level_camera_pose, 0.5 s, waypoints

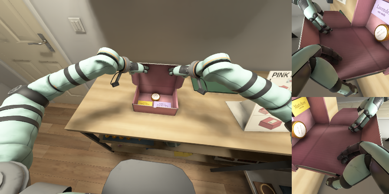R 158 322 402, 17 75 64, -94 -7 34, 45, tips 12 10 105, 18 68 105, 4 68 105. L -42 322 427, -1 75 66, -99 7 -9, 63, tips 13 -1 105, 18 -77 105, 3 -77 105. Base. Head 6 44. Camera 510, -1 78 63, 100 1 0
R539581351517575564406493534045t500500500i500500500m500500500 L490580357499575566401507491063t500500500i500500500m500500500 B500500500 E500500

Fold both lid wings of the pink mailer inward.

R541580350518575563406494534068t501486499i500509500m499509500 L488580357499575566401506491060t500497500
